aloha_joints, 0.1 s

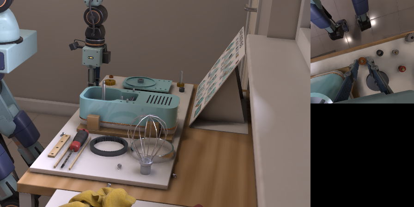R joints -15 32 -4 139 13 10 1, 331 56 767, -1 0 -100, 4 100 -1, 29. Torso joints 326. Base. Camera 687 -1519 1366, -8 93 -35, 99 11 6
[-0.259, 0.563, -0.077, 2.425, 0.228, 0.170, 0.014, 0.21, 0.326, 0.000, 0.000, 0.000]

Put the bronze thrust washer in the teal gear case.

[-0.264, 0.547, -0.083, 2.428, 0.225, 0.182, 0.015, 0.17, 0.327, 0.000, 0.000, 0.000]
